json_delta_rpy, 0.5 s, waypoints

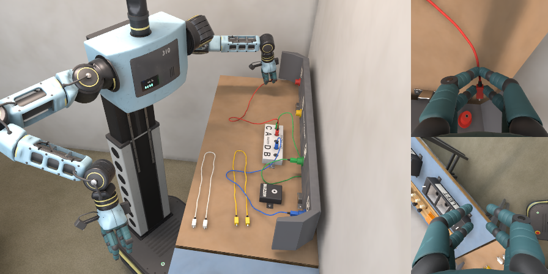R 413 -415 179, 38 -18 -91, -90 16 -41, 22, tips 19 -19 131, 19 19 131, -19 19 131, -19 -19 131. L 113 669 78, 1 23 -97, -80 58 13, 0, tips 19 5 130, 19 -4 132, -19 -10 130, -19 12 131. Base. Camera 973 -634 1062, -53 53 -66, 71 70 -2

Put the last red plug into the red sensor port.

{"right": {"position": {"x": 0.9, "y": 0.2, "z": -0.4}, "rotation": {"roll": 0.0, "pitch": 0.1, "yaw": 0.0}, "thumb": {"thumb_x": 0.0, "thumb_y": -0.5, "thumb_z": 0.1}, "index": {"index_x": 0.0, "index_y": 0.3, "index_z": 0.2}, "middle": {"middle_x": 0.0, "middle_y": 0.0, "middle_z": 0.2}, "ring": {"ring_x": 0.0, "ring_y": 0.0, "ring_z": 0.2}}, "left": {"position": {"x": 40.8, "y": 41.7, "z": 3.1}, "rotation": {"roll": -13.0, "pitch": 0.8, "yaw": -19.7}, "thumb": {"thumb_x": -0.1, "thumb_y": -34.0, "thumb_z": -28.0}, "index": {"index_x": 0.0, "index_y": 47.2, "index_z": -53.3}, "middle": {"middle_x": 0.0, "middle_y": 47.1, "middle_z": -45.8}, "ring": {"ring_x": 0.0, "ring_y": -48.0, "ring_z": -44.8}}}
